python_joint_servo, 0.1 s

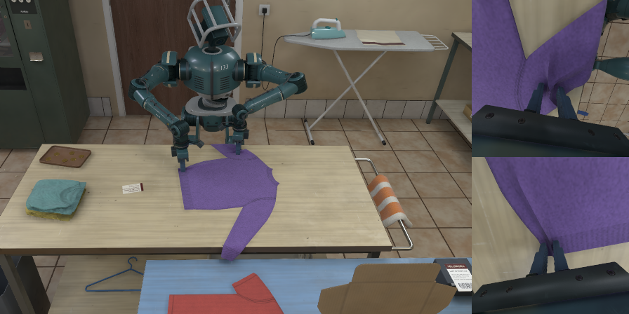R joints 97 22 -110 71 102 -76 -54, 559 -126 874, 0 1 -100, 98 18 0, 13. L joints 105 35 -114 110 96 -72 -28, 418 130 874, 0 0 -100, -99 17 0, 26. Torso joints 341. Base. Camera 2067 26 2050, -80 5 -59, 3 100 3
right.servo_j([1.700, 0.380, -1.912, 1.240, 1.786, -1.330, -0.942])
right.gripper.move(0.013)
left.servo_j([1.827, 0.615, -1.993, 1.920, 1.678, -1.251, -0.496])
left.gripper.move(0.026)
torso.move(0.341)
base.move(0.000, 0.000, 0.000)

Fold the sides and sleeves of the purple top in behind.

right.servo_j([1.697, 0.379, -1.913, 1.239, 1.785, -1.328, -0.943])
right.gripper.move(0.009)
left.servo_j([1.825, 0.616, -1.995, 1.923, 1.673, -1.247, -0.493])
left.gripper.move(0.022)
